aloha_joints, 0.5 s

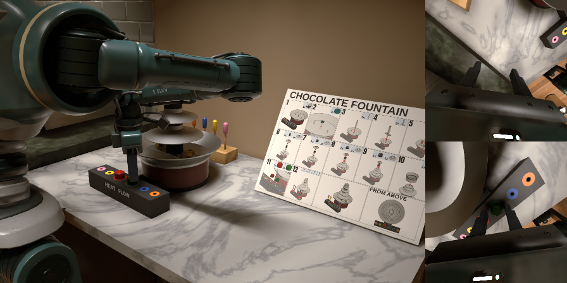R joints 81 26 -106 128 -110 80 140, 275 -59 79, 1 -1 -100, -56 -83 0, 38. L joints 121 64 -123 116 -79 75 -13, 409 280 212, 4 -8 -100, -86 -50 1, 64. Torso joints 505. Base. Camera -318 -813 487, 73 60 -32, 64 -77 1
[2.112, 1.115, -2.152, 2.022, -1.373, 1.314, -0.226, 0.58, 1.410, 0.449, -1.856, 2.236, -1.914, 1.396, 2.437, 0.34, 0.505, 0.000, 0.000, 0.000]

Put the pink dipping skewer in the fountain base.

[2.113, 1.115, -2.152, 2.022, -1.372, 1.315, -0.227, 0.58, 1.642, 0.585, -1.692, 2.307, -1.633, 1.511, 2.205, 0.34, 0.504, 0.000, 0.000, 0.000]
